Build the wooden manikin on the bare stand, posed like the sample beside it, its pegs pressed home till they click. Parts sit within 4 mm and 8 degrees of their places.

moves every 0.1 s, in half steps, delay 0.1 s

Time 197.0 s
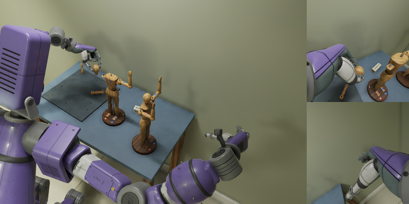C546 R573683397477557579596500527096t515488623i521606624m504606625r487607622e501700342 L445709510541581458428500431014t515473624i515434625m507455562r490457556e336694496

L541418446
L542420448500498500500
L542426448500498500500
L545448447500498500500e543454483
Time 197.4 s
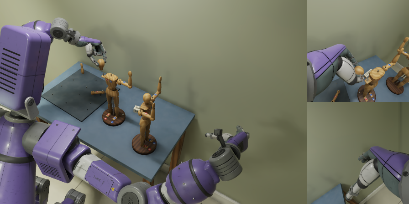C546 R573683397477557579596500527096t515488623i521606624m504606625r487607622e501700342 L455690497541581458429500429014t515473624i515434625m507455562r490457556e348680494

L549470445e541464484
L543492454e536478488
L536504463
L520504478
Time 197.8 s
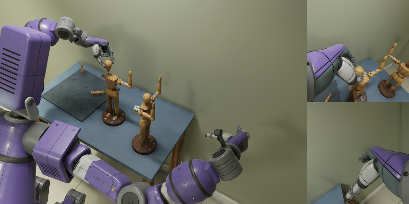C546 R573683397478557579596500527096t515488623i521606624m504606625r487607622e501700342 L463686488541581458430499429014t515473624i515434625m507455562r490457556e354675492

L506502494
hold
hold
L502502499503498503500
L503502497508496506500
